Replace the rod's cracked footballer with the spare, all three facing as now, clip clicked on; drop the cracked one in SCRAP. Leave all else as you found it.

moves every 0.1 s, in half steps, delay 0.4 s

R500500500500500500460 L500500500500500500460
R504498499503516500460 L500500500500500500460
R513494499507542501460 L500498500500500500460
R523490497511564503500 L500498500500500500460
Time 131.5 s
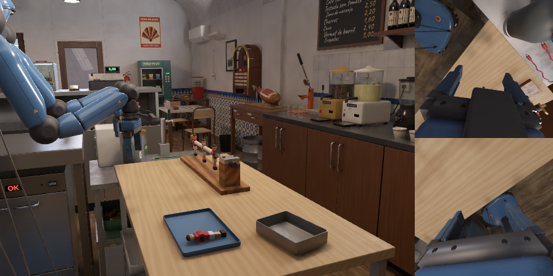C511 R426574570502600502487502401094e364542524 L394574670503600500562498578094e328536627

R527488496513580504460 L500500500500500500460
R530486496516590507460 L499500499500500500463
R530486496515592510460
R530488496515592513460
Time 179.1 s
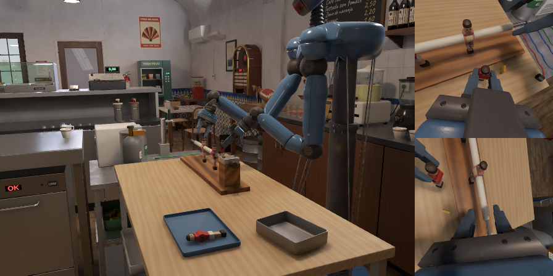C511 R489580687469582452418452470042e576571721 L518591670429570512517500599025e615585617

R494516491 L501510501
R489534483501500501500 L500522503
R486540480 L499526501
R486536480 L500522500
R487532482
R490526484 L501502501
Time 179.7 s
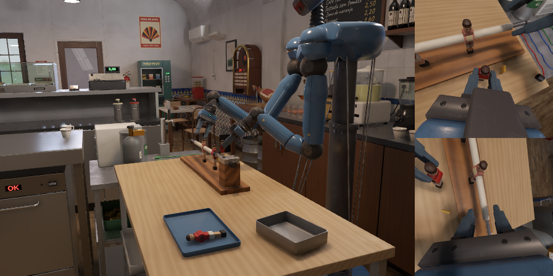C511 R488583685469582452418452470042e577572720 L518592670429569512517500599025e616585616

R494514491 L501500501
hold
hold
hold
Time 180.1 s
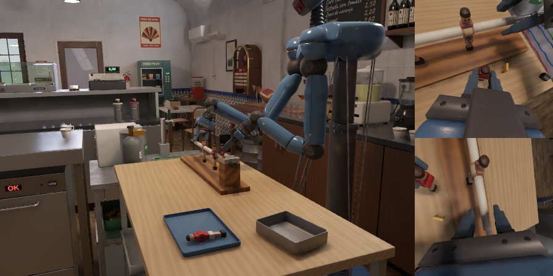C511 R485591681469582452418452470042e577572719 L518596670429570512517500599025e617585615

hold
R501498499500500500460 L500500500500500500519
R501498499500500500460
R500500500500500500460
hold
R500500500500500500471
hold
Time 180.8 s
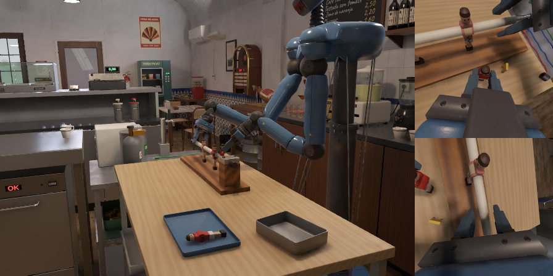C511 R485592680469582452418451470042e577572719 L518596670429569512517500599025e617585615

hold
hold
R496498516 L510490499
R486498542 L527472496
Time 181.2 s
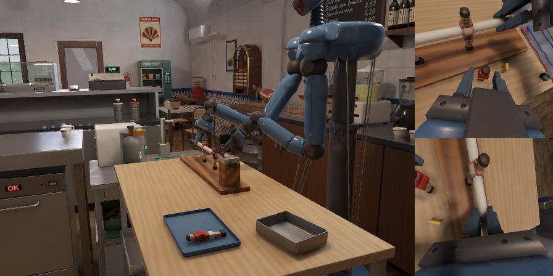C511 R485592680469582452418451470018e577572719 L518596670429569512517500599044e617585615

R477500568 L538460493
R471500582 L540456492
R470498586 L521458493500494500500
R470498589 L496464493500484497500
R470500589 L475468494500476497500
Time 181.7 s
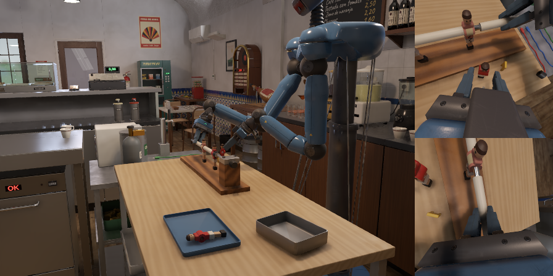C511 R482592689469582452418451470018e575571722 L523591669429569513517500599044e618585614

R468500590 L458470494500470497500
R470498589 L451470493499468499500
R468498587 L448476493499468499500
R475496592 L448484493500468500500
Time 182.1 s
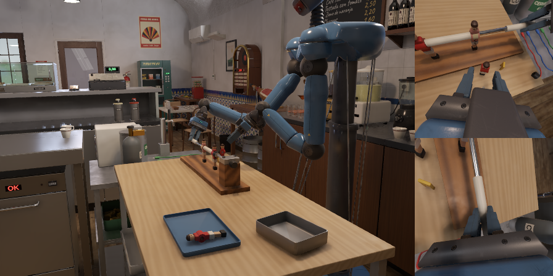C511 R475592708469582452418451470018e569566730 L523583667429570505506499600044e614585618

R488490596 L449490491499468501500
R504486598 L456494493499474501500
R518482601 L468498496500480503500
R523480601 L480500497500488503500
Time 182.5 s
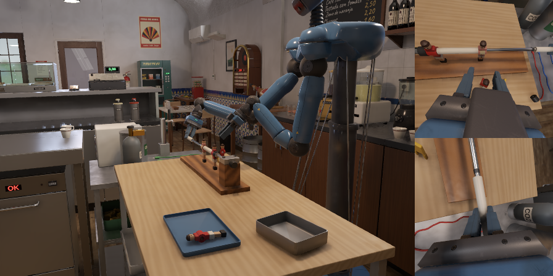C511 R468592728469582452418452470018e563560739 L511578666431571487482500598044e600583630

R525476599
R525478596
R522480593 L500500500500500500500
R519484582
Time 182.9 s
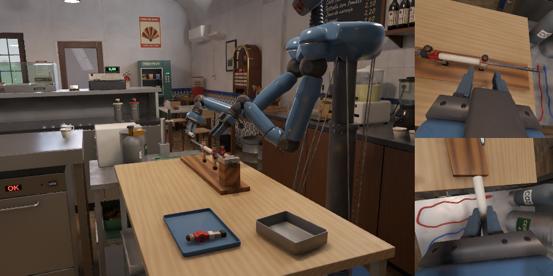C511 R471588751469582452418451470018e562556750 L504577665433570476466500594044e593581635

R515486561
R510492535
R503496514
hold
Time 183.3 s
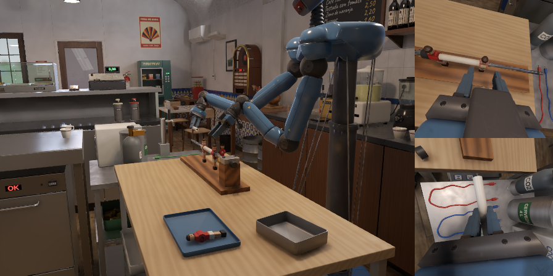C511 R476584771469582452418451470018e562551760 L503577664433570476466500594044e593581636

hold
hold
hold
hold
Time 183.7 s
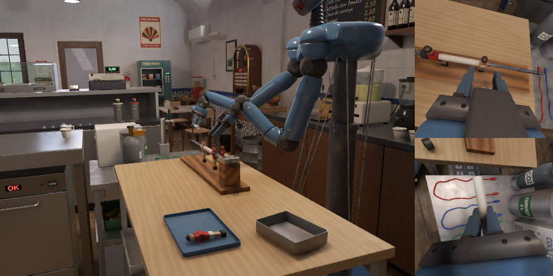C511 R477583776469582452418451470018e562549763 L503577664433570476466500594044e593581636

hold
L487512493
L475526489
L470532487
L469532488
L473528490
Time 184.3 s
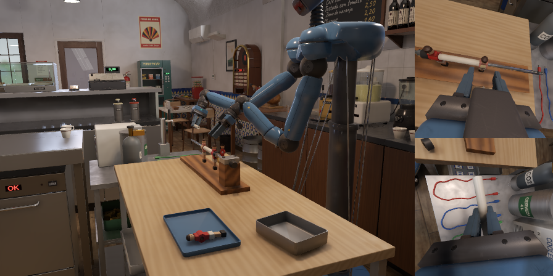C511 R477583776469582452418451470018e562549763 L503578664433570476466500594044e593581635

L479522493
L489510494
L499502499
hold
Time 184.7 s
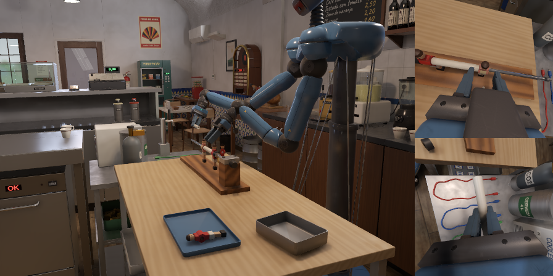C511 R477583776469582452418451470018e562549763 L496585662433570476466500594044e592581634

hold
L500498500500500500460
L500500500500500500460
L500500500500500500460
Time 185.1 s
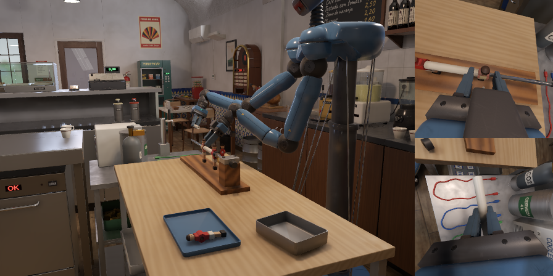C511 R477583776469582452418451470018e562549763 L494587661433570476466500594044e592581633

hold
hold
L500498500500500500465
hold
hold
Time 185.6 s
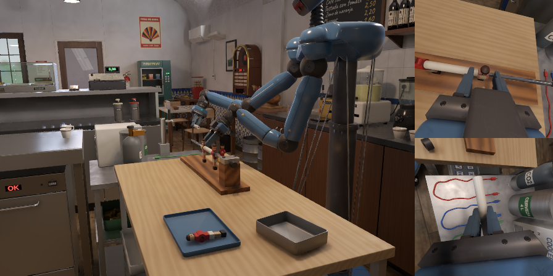C511 R477583776469582452418451470018e562549763 L494587661433570476466500594035e592581634

L500500503
L491500525
L483498551
L476498569
L470500580
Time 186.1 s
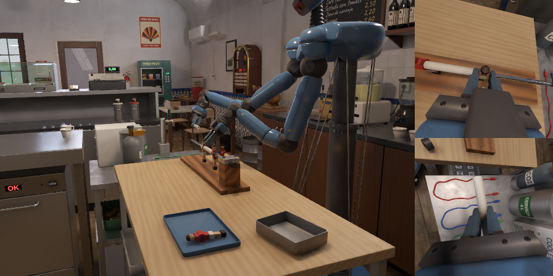C511 R477583776469582452418451470018e562549763 L494587661433570476466500594025e592581634

L470500583
L471498582
L471498582
R500498500 L471498582
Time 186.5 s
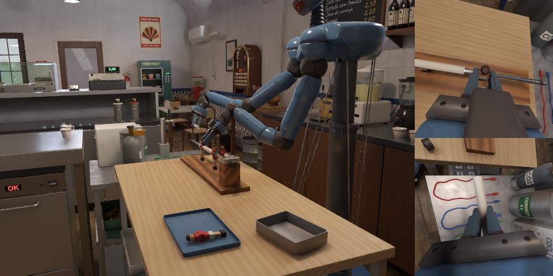C511 R477583776469582452418451470018e562549763 L490587673433570475466500594025e585577643

L471498585
L470498583
L471498582
L474498576
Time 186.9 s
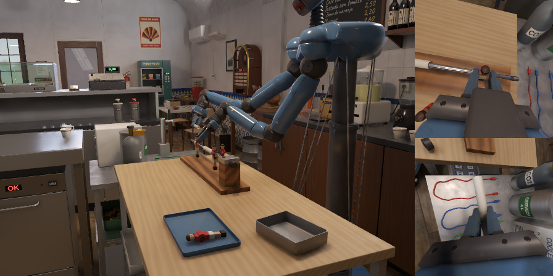C511 R477583776469582452418451470018e562549763 L483587692433570475465500594025e576568655

L474492559
L474484534501504501500
L470468493501506504500
L466452455501506504500
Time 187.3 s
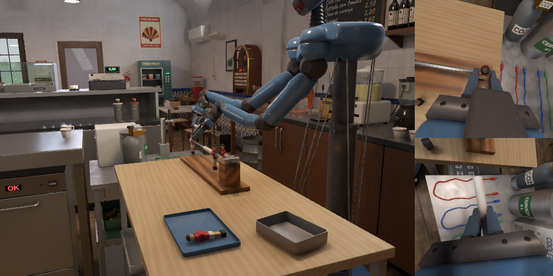C511 R477583776469582452418451470018e562549763 L476587710433570475465500594025e568555668

L474446425501506504500
L488450411500506506500
L505464402500504506500
L522476400499504504500
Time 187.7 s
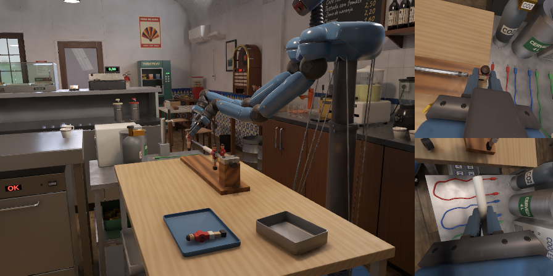C511 R477583776469582452418451470018e562549763 L470582714431569477468499595025e565552668

L530486397497504506500
L533488397499504504500
L535490398499504504500
L535490398499504504500
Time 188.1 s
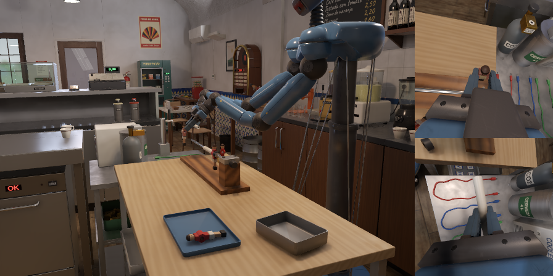C511 R477583776469582452418451470018e562549763 L468572694428566481473497596025e569564655

L533490400500504506500
L533490400500504506500
L535490398499506504500
L535490398499506504500
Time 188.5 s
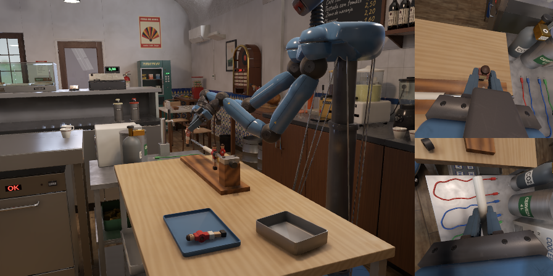C511 R477583776469582452418451470018e562549763 L476570671425564484477497597025e578575641

L533490400499504504500
L533490400499504504500
L533488400500504506500
L533488400500504506500
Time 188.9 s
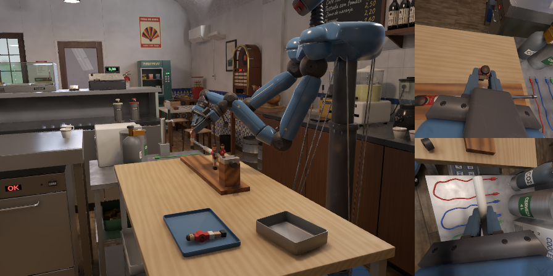C511 R477583776469582452418451470018e562549763 L483567649422561487482497598025e589581629

L533490400499504504500
L533490400499504504500
L533490400499504504500
L535488398500504506500
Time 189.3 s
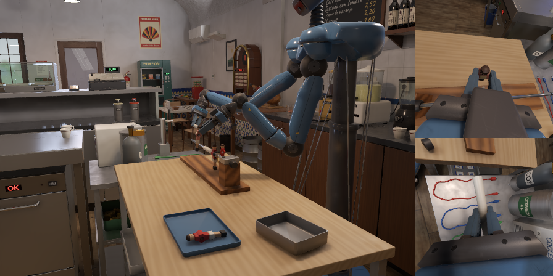C511 R477583776469582452418451470018e562549763 L491565626419558490486496599025e599584620

L535488398500504506500
L533488400499504504500
L533490400499504504500
L533490400499504504500
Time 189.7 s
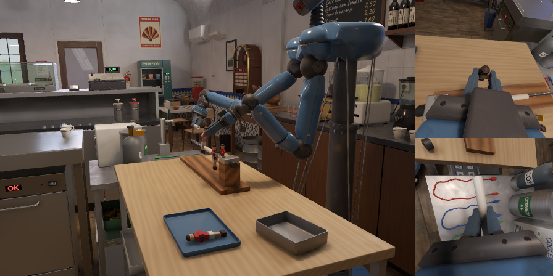C511 R477583776469582452418451470018e562549763 L498563604417555493490496599025e606585616

L535488398500504506500
L535490398500504506500
L533490400499504504500
L533490400499504504500
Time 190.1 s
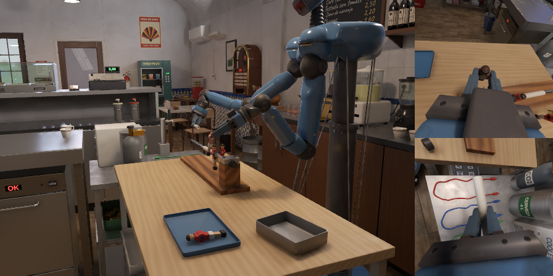C511 R477583776469582452418451470018e562549763 L506560581414552497494496600025e606584613

L535488398499504504500
L532488407499502504500
L520494444500500503500
hold
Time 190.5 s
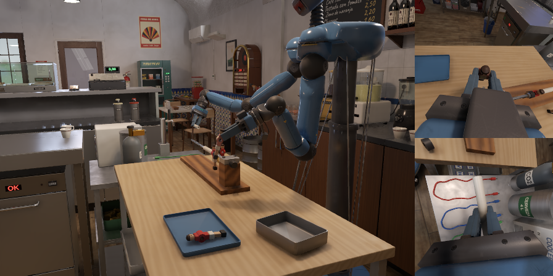C511 R477583776469582452418451470018e562549763 L514558559412548500498497600025e602583603

L501498501500500500500
hold
hold
L513496456500502503500
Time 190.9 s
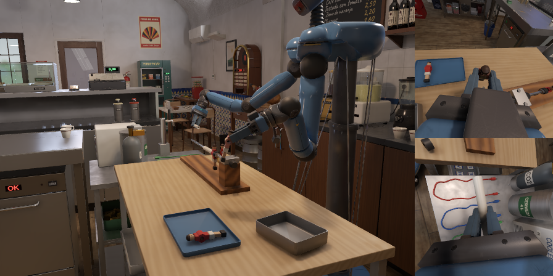C511 R477583776469582452418451470018e562549763 L519556543411546501500497600025e601581595

L529492413499504504500
L537490396499504504500
L536488397500504506500
L535488398500504506500
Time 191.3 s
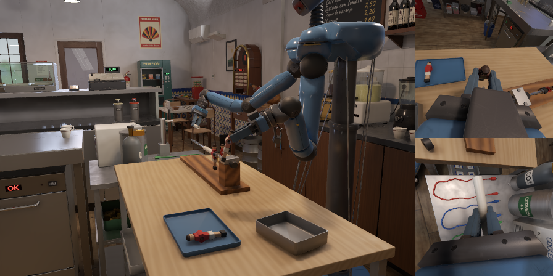C511 R477583776469582452418451470018e562549763 L519556542411546502500497600025e601580593

L533488400499504504500
L535488401499504504500
L537492401499504504500
L544502406500504506500
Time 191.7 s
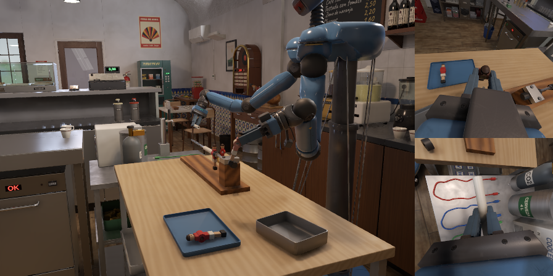C511 R477583776469582452418451470018e562549763 L527554519409542505504497600025e601574577

L554512413499504507500
L564526431497504506500
L567538451499502504500
L557538472500502503500
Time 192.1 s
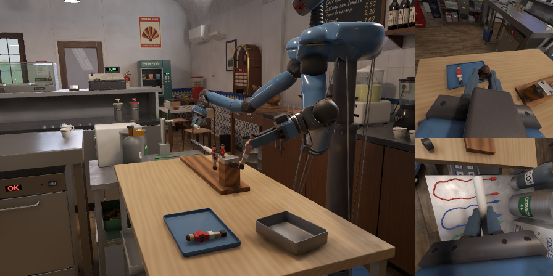C511 R477583776469582452418451470018e562549763 L535552497408538509509498600025e604564561

L541530488500502503500
L521516496
hold
L500500500
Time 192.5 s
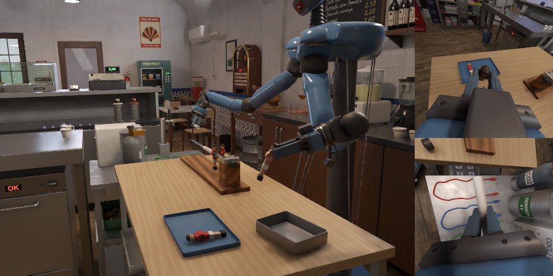C511 R477583776469582452418451470018e562549763 L549559483407534511512499599025e610558554

hold
hold
R501508499e500510500 L500508500e500510500
R500524500e500526500 L500524500e500524500
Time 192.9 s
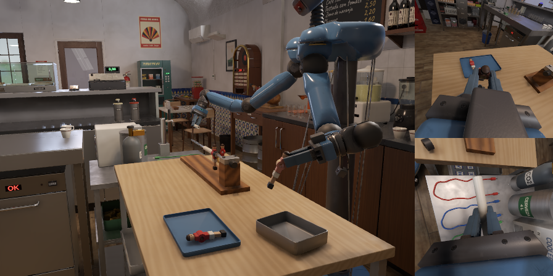C511 R477583776469582452418451470018e562549763 L553562482406533512512500599025e611558554

R500540500e500538500 L500538500e500538500
R500548500e500542500 L500548500e500542500
R500548500e501542499 L500548500e500542500
R501542501e500540500 L500542500e500540500
R501538501e500540500 L500538500e500540500
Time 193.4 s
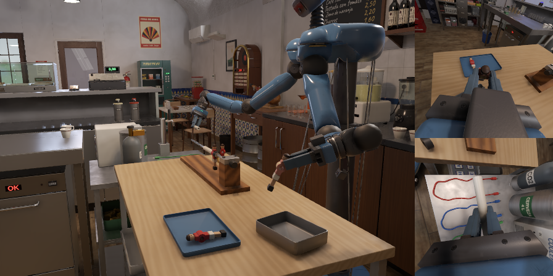C511 R477587776469582452418451470018e562554763 L553566482406533512512500599025e611563554

R500538500e500540500 L501538501e500540500
R500532500e500538500 L501530501e501538499
R500518500e499530501 L500516500e500528497
hold
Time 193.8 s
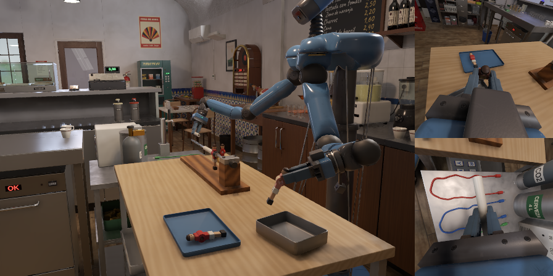C511 R477597776469582452418451470018e563563763 L553576482406533512512500599025e611572554

hold
hold
hold
R500500500 L500504500
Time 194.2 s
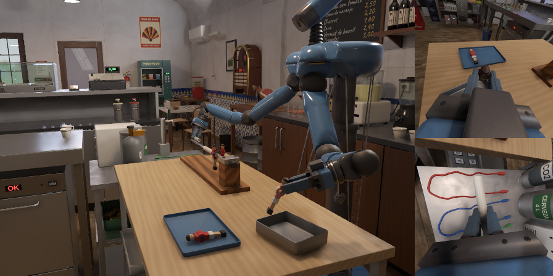C511 R477603776469582452418451470018e562569763 L553582482406533512512500599025e611578554

L500522500
L501538499
L503544500
L501542501
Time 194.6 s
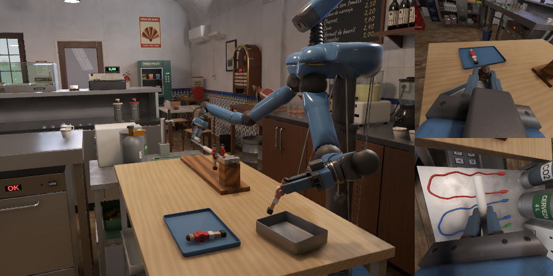C511 R477603776469582452418451470018e562569763 L553581482406533512512500599025e611578554

L500538500
L500532500
L500518500
L500506500
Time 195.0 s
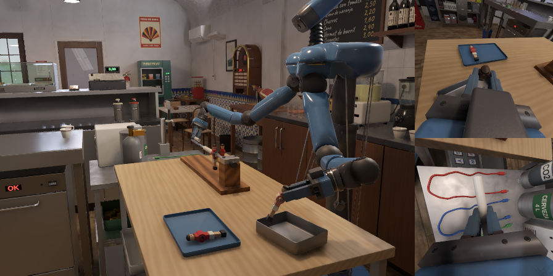C511 R477603776469582452418451470018e562569763 L553590482406533512512500599025e611579555

hold
hold
L501500501500500500525
hold
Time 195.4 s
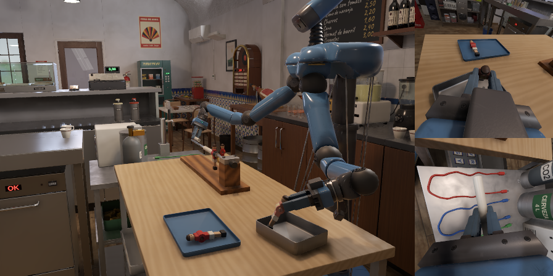C511 R477603776469582452418451470018e562569763 L553595482406533512512500599025e611580555

hold
hold
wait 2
L507486499
L520464497
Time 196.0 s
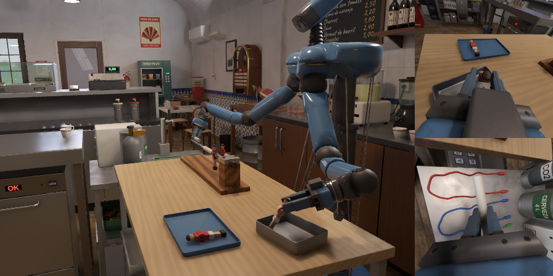C511 R477603776469582452418451470018e562569763 L553595482406533512512500599049e611580555

L518456496499500499500
L504464496500498494500
L480484497503492486500
R500500500 L452504497503488477500
